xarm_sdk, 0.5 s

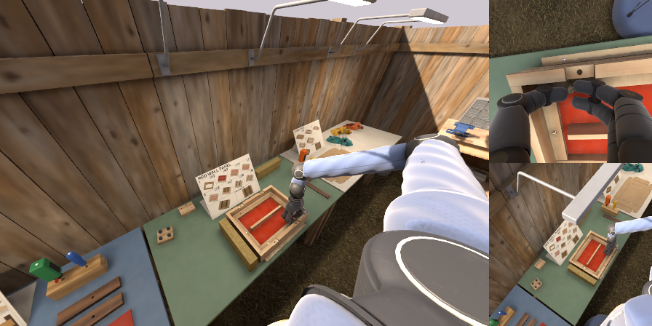R 516 -587 62, -4 -8 -100, 1 100 -8, 7, tips 0 -16 158, 15 14 160, -15 13 159. Base. Camera 132 -51 929, 71 -37 -60, -47 -88 0
arm.set_servo_cartesian([515.7, -586.7, 62.0, -175.7, -2.5, 179.4])
arm.set_gripper_position(36)
arm.move_thumb(0.0, -15.6, 158.2)
arm.move_index(15.2, 13.7, 159.5)
arm.move_middle(-15.2, 13.2, 159.4)
base.move(0.0, 0.0, 0.0)

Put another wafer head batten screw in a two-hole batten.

arm.set_servo_cartesian([516.4, -587.2, 50.5, -175.7, -2.5, 179.4])
arm.set_gripper_position(29)
arm.move_thumb(0.0, -15.4, 157.6)
arm.move_index(15.2, 12.4, 158.9)
arm.move_middle(-15.2, 13.9, 159.3)
base.move(0.1, 0.0, 0.0)
